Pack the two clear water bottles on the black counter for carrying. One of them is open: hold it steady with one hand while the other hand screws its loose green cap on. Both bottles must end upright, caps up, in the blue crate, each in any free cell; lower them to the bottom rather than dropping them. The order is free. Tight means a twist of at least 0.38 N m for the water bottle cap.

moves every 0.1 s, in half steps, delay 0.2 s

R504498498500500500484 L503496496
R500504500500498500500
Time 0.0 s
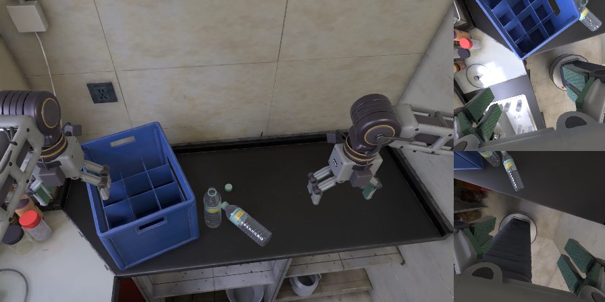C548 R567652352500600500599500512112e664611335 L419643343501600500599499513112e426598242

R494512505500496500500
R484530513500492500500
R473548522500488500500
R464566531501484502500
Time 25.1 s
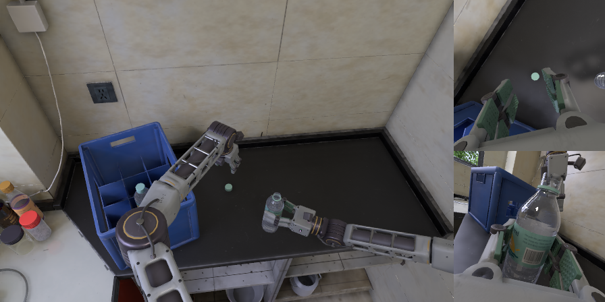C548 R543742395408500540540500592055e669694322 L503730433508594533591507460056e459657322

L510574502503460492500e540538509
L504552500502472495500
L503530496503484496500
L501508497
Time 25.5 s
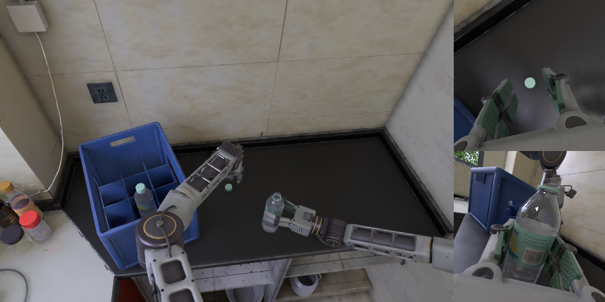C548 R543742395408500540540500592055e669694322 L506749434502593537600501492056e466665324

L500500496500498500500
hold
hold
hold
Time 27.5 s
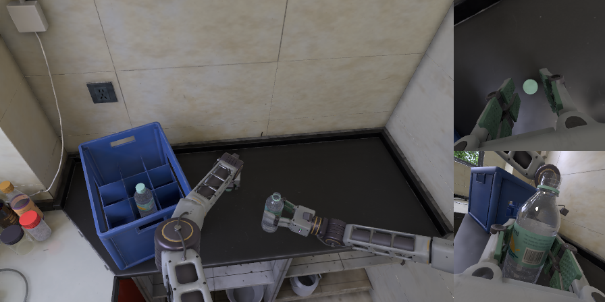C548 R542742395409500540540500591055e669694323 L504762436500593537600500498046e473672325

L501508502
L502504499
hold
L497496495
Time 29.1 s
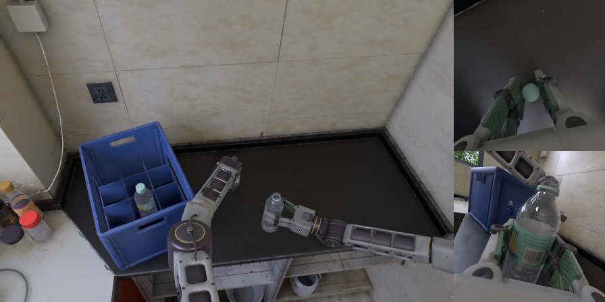C548 R542742395408500540540500592055e669694323 L504767438500593537600500499029e479675325

L502494495
L501494493
L502492490
L503490487
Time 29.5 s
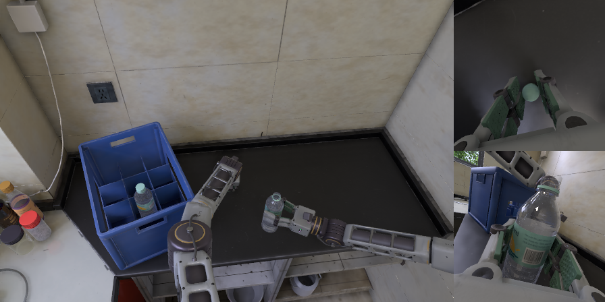C548 R542742395408500540540500592055e669694323 L504767438500593537600500499029e479675325

L507490483
L511492477
L519492461e474490493
L527492446e464486491
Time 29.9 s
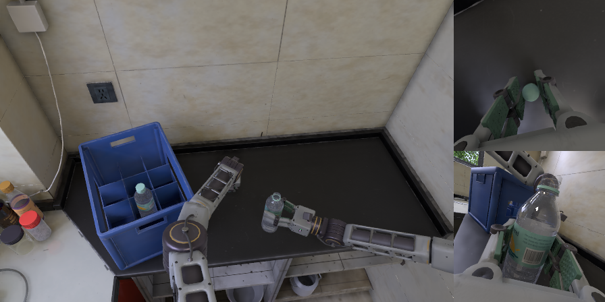C548 R542742395408500540540500592055e669694323 L505766436500593538600500499029e474674324

L533494436e462490488
L535496433e466492486
L531498442
L523498457
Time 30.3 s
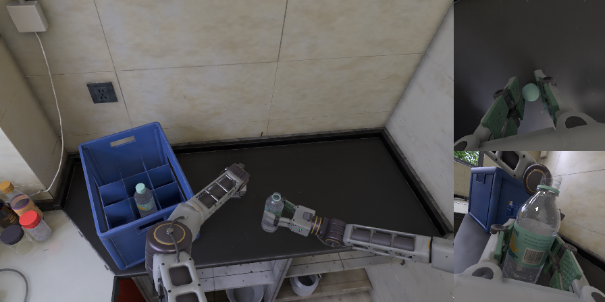C548 R542742395408500540540500592055e669694323 L511766424500592538600500499029e464671321

L517502471
L511504481
L505502488
L503498492500500500519
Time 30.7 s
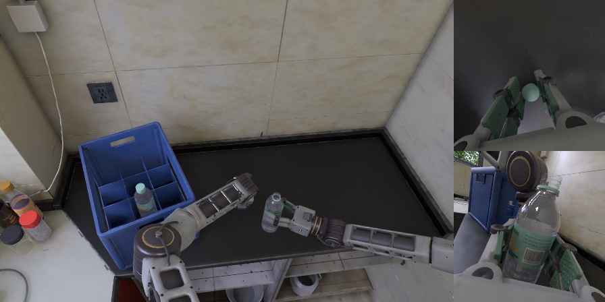C548 R542742395408500540540500592055e669694323 L516766416500593538600500499029e461671320

hold
hold
hold
hold
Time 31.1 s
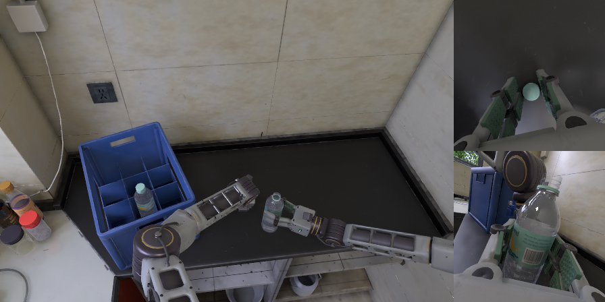C548 R542742395408500540540500592055e669694323 L517767415500593537600500499048e461671319

hold
hold
hold
L501498497
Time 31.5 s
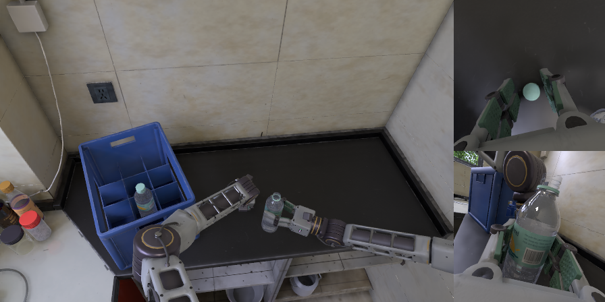C548 R542742395408500540540500592055e669694323 L517767415500593537600500499048e461671319

hold
L501496497
hold
hold
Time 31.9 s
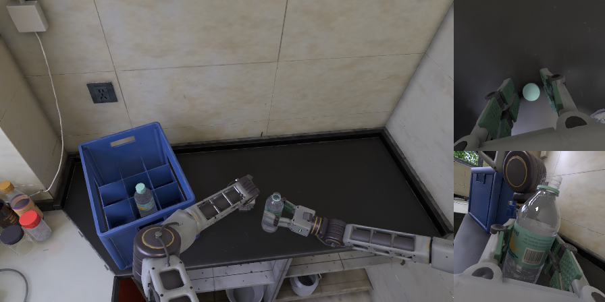C548 R542742395408500540540500592055e669694323 L517767415500593537600500499048e461671319

L501496497496500500500
L500498496488500499500
L500498496478500500500
L498498496467500501500
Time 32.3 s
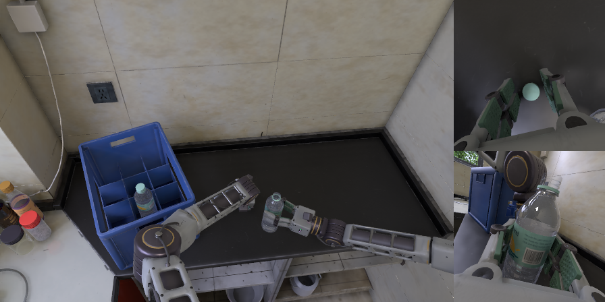C548 R542742395408500540540500592055e669694323 L517767415500594535600500499048e462671320

L502498495464500500500
L502498495466500499500
L501496493473502500500
L501494493483502502500
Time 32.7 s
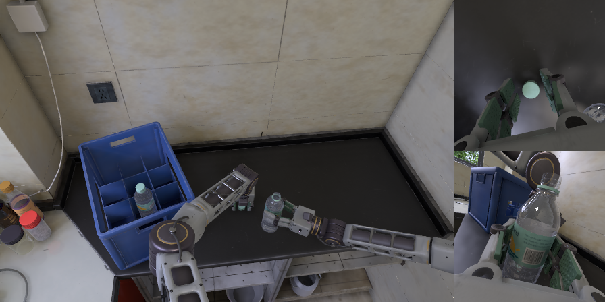C548 R542742395409500540540500591055e669694323 L517767415500599511600500499048e475673325

L500494496492500502500
hold
L498496496
hold
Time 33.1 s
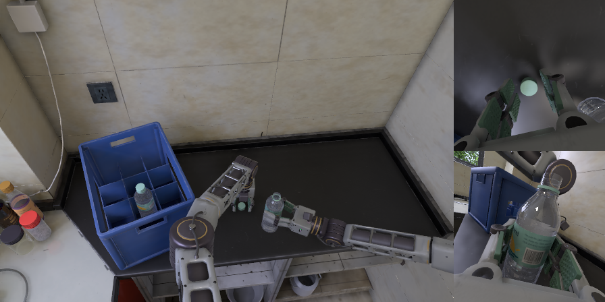C548 R542742395408500540540500592055e669694323 L517767414500600500600500499048e481673326

hold
hold
L498496496502500499497
L498498496
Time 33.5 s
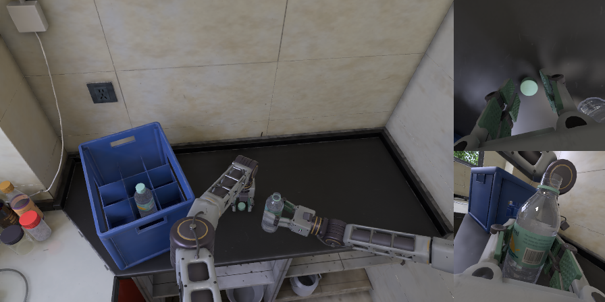C548 R542742395408500540540500592055e669694322 L517767414500600500600500499048e480673326

L498498496500500500500
L500500496
L500502496
L500502496
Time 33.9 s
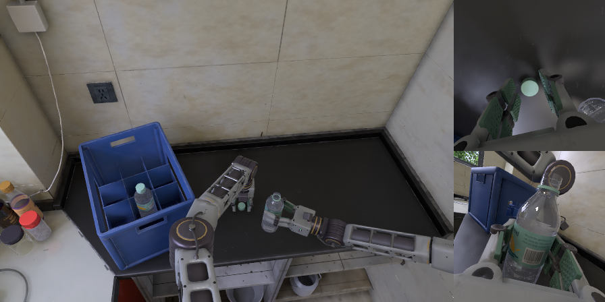C548 R542742395408500540540500592055e669694323 L517768415500600500600500499045e480674326

L498502496
hold
L500498496
L500498496500500500460
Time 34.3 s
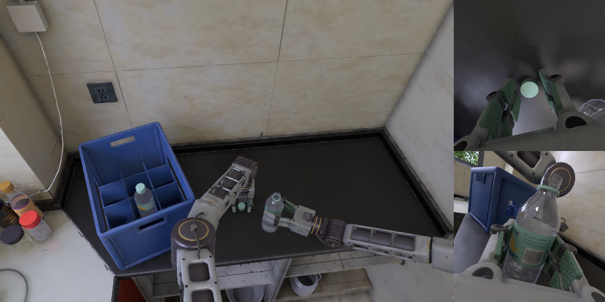C548 R542742395408500540540500592055e669694323 L517769415500600500600500499045e481674326

L500496496500500500460
L500496496500500500460
L500496496500500500464
hold
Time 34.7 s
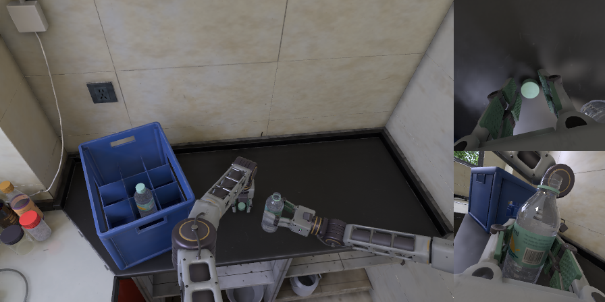C548 R542742395408500540540500592055e669694323 L517769414500600500600500499028e481674326

hold
hold
hold
hold
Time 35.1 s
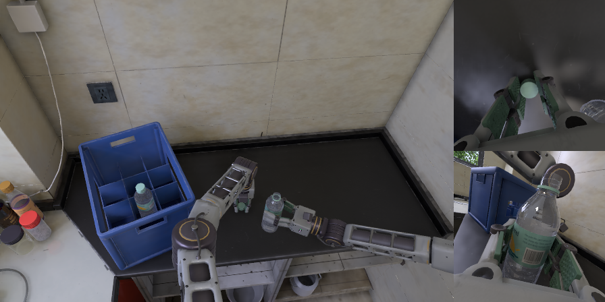C548 R542742395408500540540500592055e669694323 L517769414500600500600500499027e481674326

hold
hold
hold
L497492495
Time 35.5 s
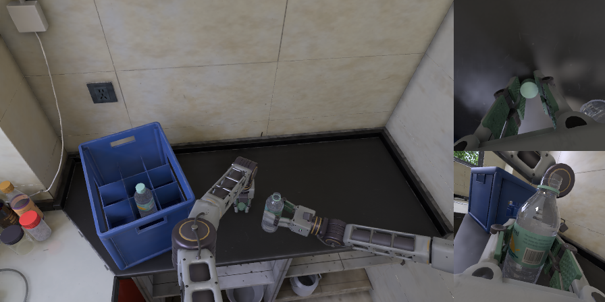C548 R542742395408500540540500592055e669694323 L517769414500600500600500499027e481674326

L497484495
L498472496502498499500
L501462497500496500500e497480504
L501450497500496500500e495474507
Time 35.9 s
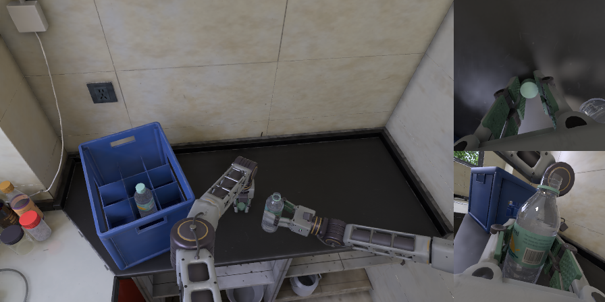C548 R542742395408500540540500592055e669694323 L516767414500600500600500499027e479673326

L501436497500496500500e486470503
L501422493500492500500
L504412491500490500500
L507400492497490499500
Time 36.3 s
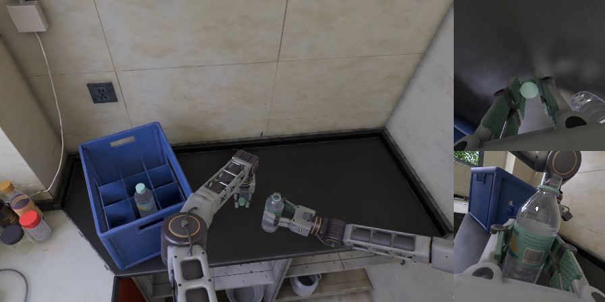C548 R542742395408500540540500592055e669694323 L517756414500600501600500503027e473666326

L507392492497488499500
L507390492500488500500e488452504
L507390492500488500500e494448505
L510394488498488501500
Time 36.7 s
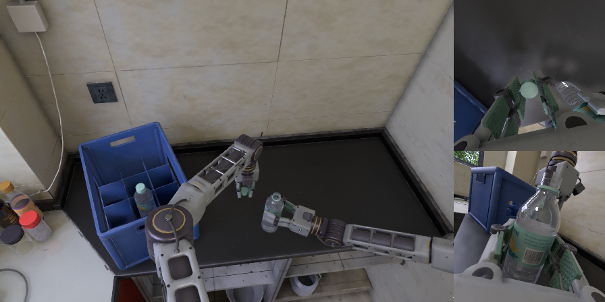C548 R542742395408500540540500592055e669694323 L518735413500600500599500512027e467656326

L517402485498488501500
L530422476500488500500
L541444466500488500500
L555468454500488500500
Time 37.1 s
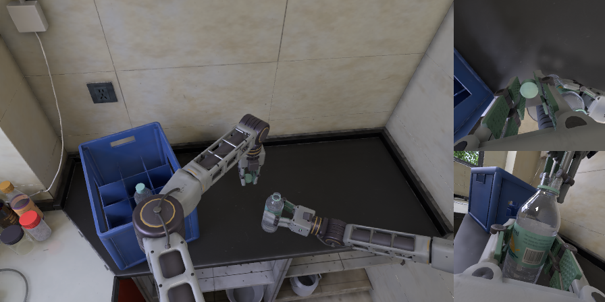C548 R542742395408500540540500592055e669694323 L521713411500600501598500521027e465647326

L567486446499488498500e513492507
L570498447499490498500
L563502452500492500500
L543504465498494501500
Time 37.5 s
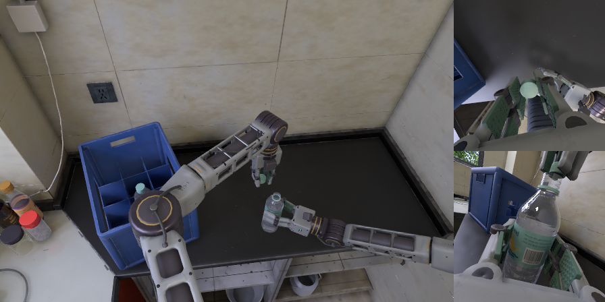C548 R542742395408500540540500592055e669694323 L534707401500600501596500530027e465645326

L526502476
L510500488
hold
hold
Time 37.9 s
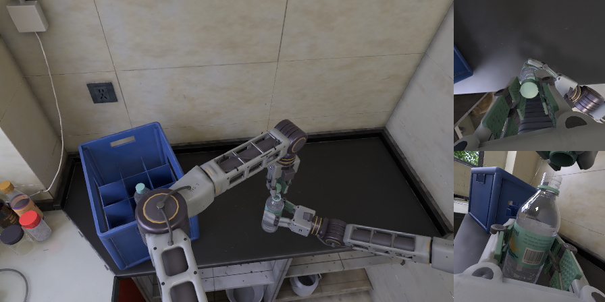C548 R542742395408500540540500592055e669694323 L543709394499600500594501533027e467646327

hold
hold
L499504494
L500510491
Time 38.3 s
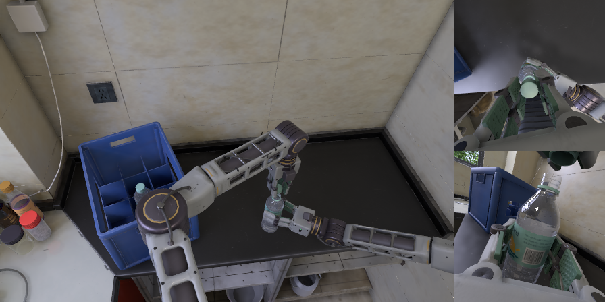C548 R542742395408500540540500592055e669694323 L543709395500600500594500533027e467646327

L500516491
L501518493
L500518496
L501514497502494499500
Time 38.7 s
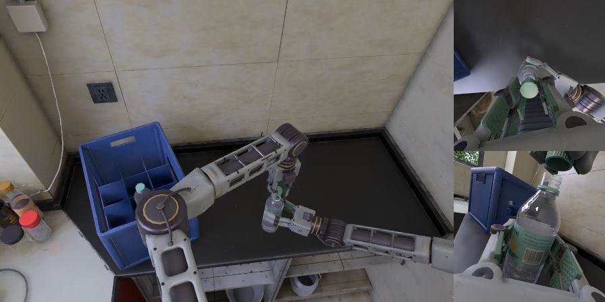C548 R542742395408500540540500592055e669694323 L543711394499600500595501533027e467647327

L497506499502470499500
L495498498500444500500e503498501
L496496496500432500500
L499496494500430500500
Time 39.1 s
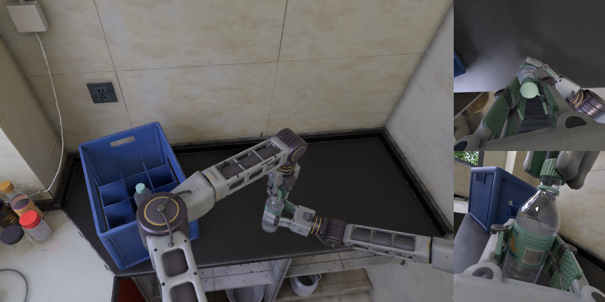C548 R542742395408500540540500592055e669694323 L543715393500600500588500547027e467648327

L501496493500430500500
L502498495500432500500
L504498498500430500500e512498505
L504498500500430500500
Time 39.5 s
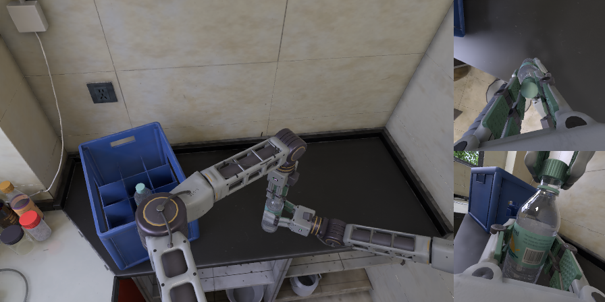C548 R542742395408500540540500592055e669694323 L543715393500600500557500582027e467649327

L503496501500430500500
L500496500500432500500
L497496499502432499500
L497498499502436499500e503500501
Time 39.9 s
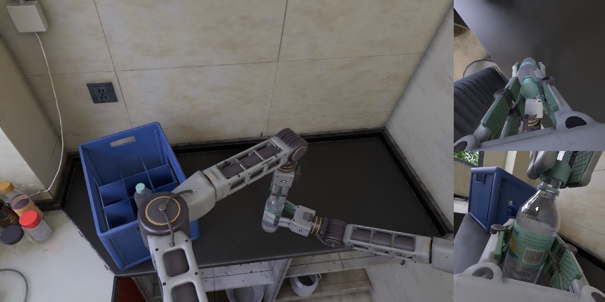C548 R543742395408499540540500592055e669694323 L544715394499600499500501600027e468649327

L496504497500460500500
L497508495500486500500
R498494496502500499500 L500506496
L498502496
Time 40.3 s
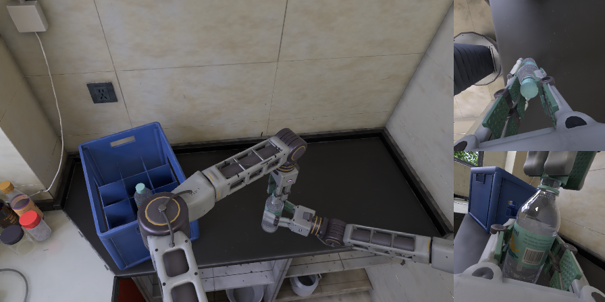C548 R542742395409500540540501591056e669694323 L543716394500600499465500594027e468649327

hold
hold
L499502498500534500500
L499502498502570499500
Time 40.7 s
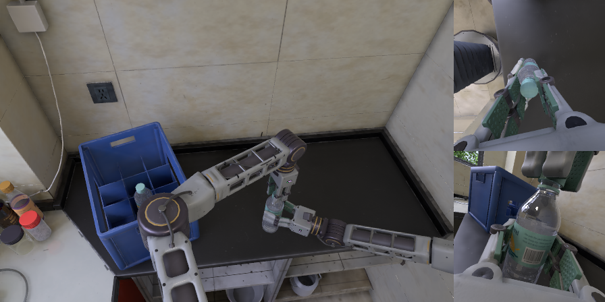C548 R543742395409500540540500591055e669694323 L543716393500600499464500593027e467649327

L500504496502582499500
L500504496502584499500e506496504
L501504497502586499500
L499504498502584499500
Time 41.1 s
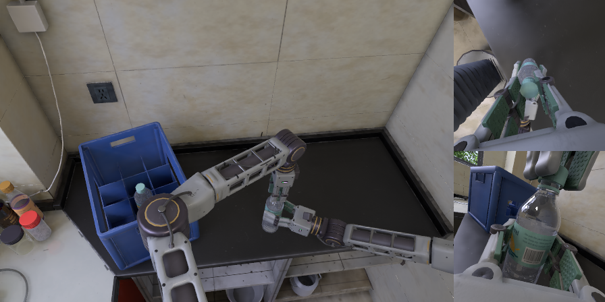C548 R542742395409500541541500591055e669695322 L543716393500600499511501599027e467649327

L499504498502584499500
L498504496502584499500
L500504496502584499500e506498504
L501504497502584499500
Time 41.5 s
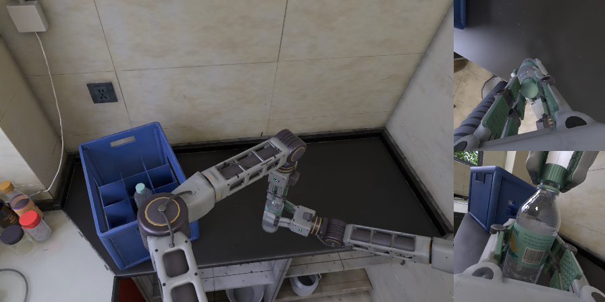C548 R542742395409500541541500591055e669694323 L543716393500600499567501574027e467650327

L501504497502584499500
L498504496502584499500
L498504496502584499500e503504501
L499504498502582499500
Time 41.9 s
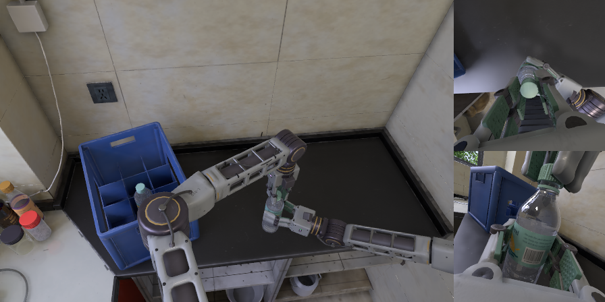C548 R543742395409500541541500591055e669694322 L543716393500600500598500521027e467649327

L501504497502582499500
L500504496502582499500e506504504
L500504496502582499500
L499504498502582499500
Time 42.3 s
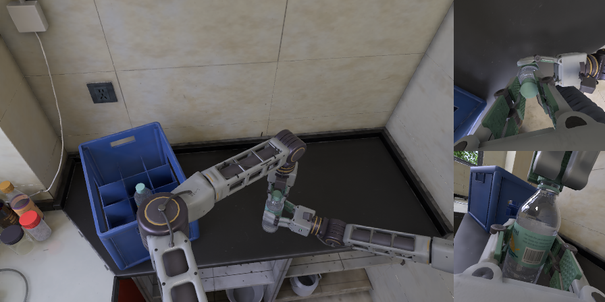C548 R542742395409500541541500591055e669694323 L543716393500600500595500468027e467649327

L499504498500582500500e505500502
L498504496500580500500
L500504496502580499500
L501504497502582499500
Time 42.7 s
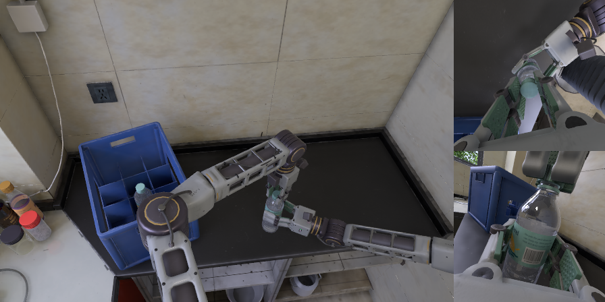C548 R542742395409500541541500591055e669694323 L543716393500600500554500416027e467648327

L499504498500582500500e508504503
L498504496502582499500
L498504496502582499500
L500504496502582499500e506502504
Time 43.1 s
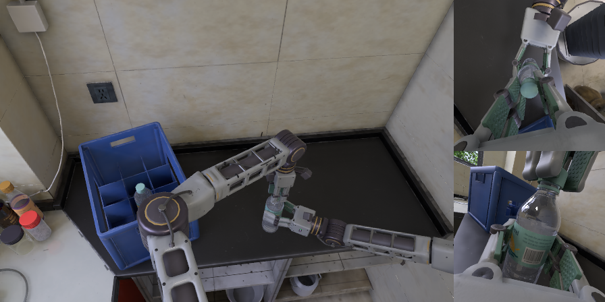C548 R542742395409500541541500591055e669694323 L543717393500600500497500400027e467648327

L501504497502580499500
L501504497502580499500
L499504498502580499500
L499504498502582499500e505504502
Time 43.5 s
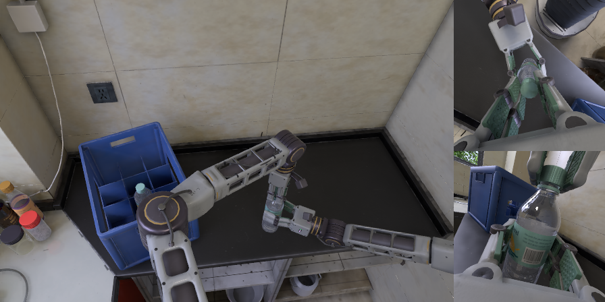C548 R542742395409500541541500591055e669694322 L543717393500600500440500420027e467648327

L500504496502582499500
L501504497502582499500
L500504496502582499500e506504504
L500504496502582499500
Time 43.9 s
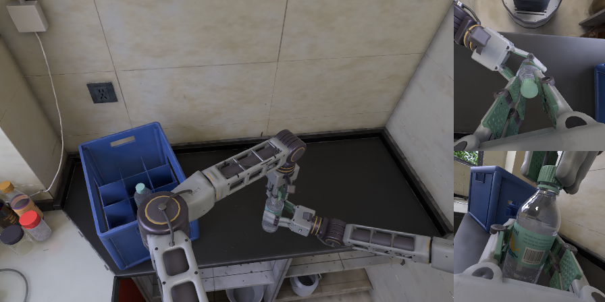C548 R542742395409500541541500591055e668693323 L543717393500600500405500468027e467648327

L501504497501584497500
L499504498499584498500e505502502
L499504498500580500500
L500504496502554499500
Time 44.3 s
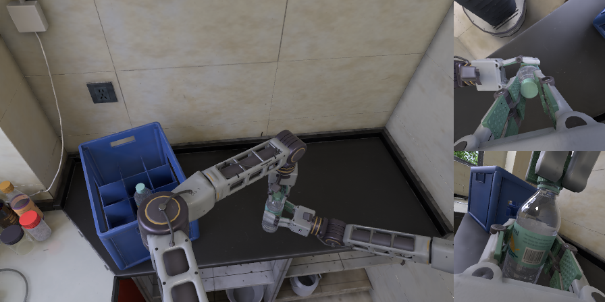C548 R542742395409500541541500591055e669694323 L543717393500600499404500528027e468648327

hold
hold
hold
L501504497500502500515
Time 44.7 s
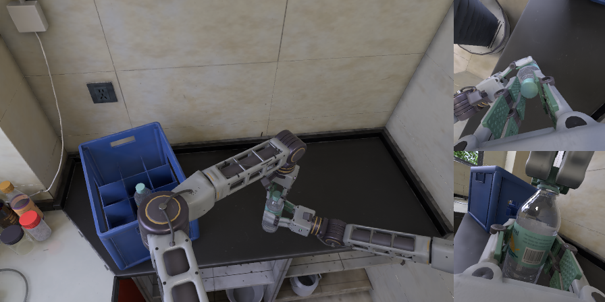C548 R542742395409500541541500591055e669694322 L543717393500600500417500556027e467648327

hold
hold
hold
L498494496502484499500
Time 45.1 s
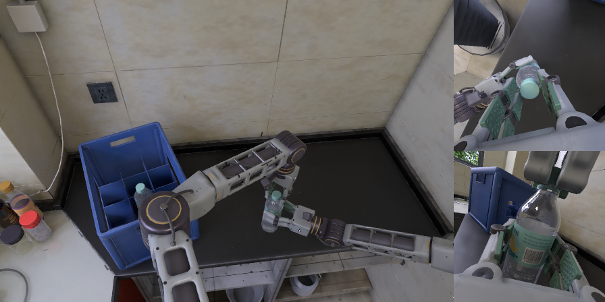C548 R542741395409500540540500591055e669694323 L543718393499600499418500557042e468648327

L498494496500452500500
L498496496500430500500e505502502
L501498497500422500500
L501498497500420500500
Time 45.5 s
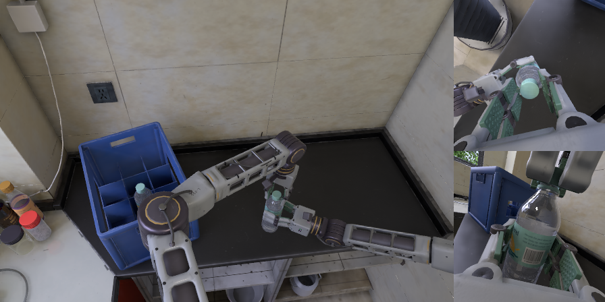C548 R542742395409500540540500591055e669694323 L543717393500600499409500542042e467649327

L498498496500418500500e503500501
L498496496500418500500
L498496496500422500500
L499496498500420500500
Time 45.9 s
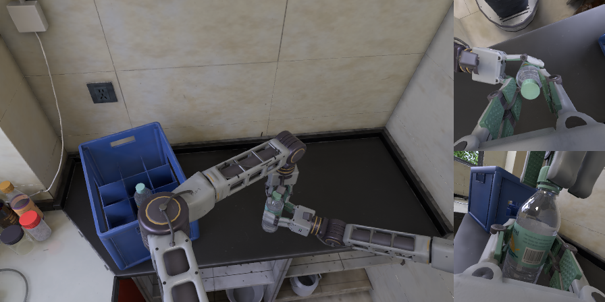C548 R542742395409500540540500591055e669694323 L543718393500600500403500475042e467648327

L499496498500420500500e505500502
L500496496500420500500
L500496496500420500500
R500496496 L498498496500420500500e505504502
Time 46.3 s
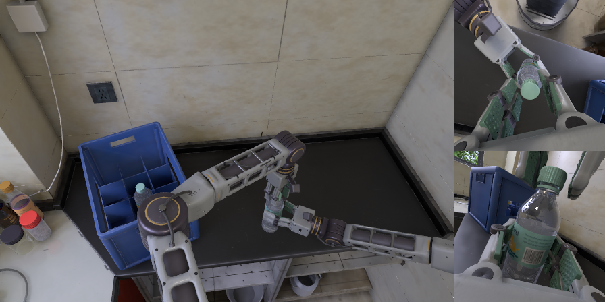C548 R542742395409500540540500591055e669694323 L543718393500600500435500424042e467648327

L499498498500420500500
L499496498500420500500
L498500496500420500500e506502504
L499496498500420500500
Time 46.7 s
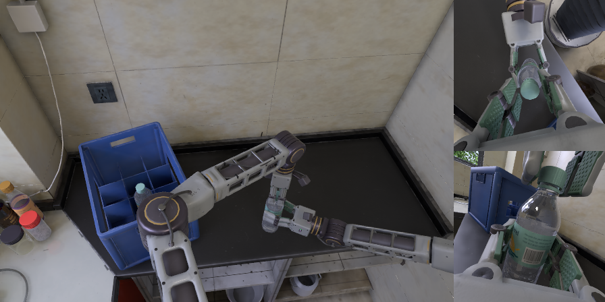C548 R542741395409500540540500591055e669693322 L543717393501600500483500401042e467649327

L498496496500422500500
L500494496500430500500
L498498496500460500500
hold
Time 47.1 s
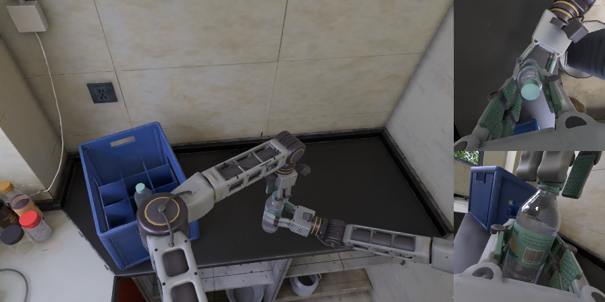C548 R542742395409500540540500591055e669694322 L543717393500600500549500413042e467649327

hold
L501496497500502500460
L501496497500500500460
L500496496500500500460
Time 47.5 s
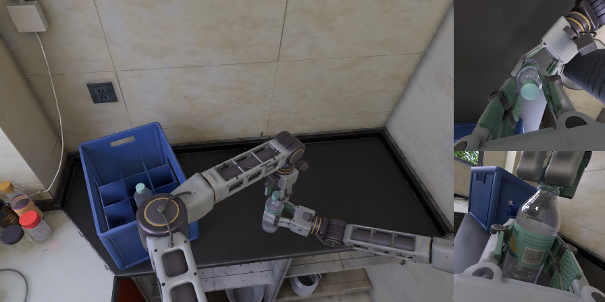C548 R542742395409500540540500591055e669694322 L543718393500600500558500419042e467650327

L498496496e506492504
Le506492504
hold
L499496498500510500500
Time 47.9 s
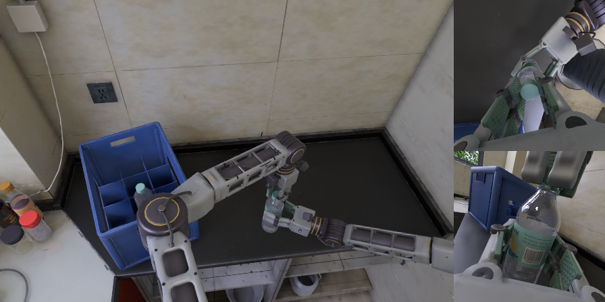C548 R542742395409500541541500591055e669695322 L543718393500600500558500419027e467648327

L499496498500540500500
L498498496500568500500
L498498496502578499500
L498496496502580499500e506496504
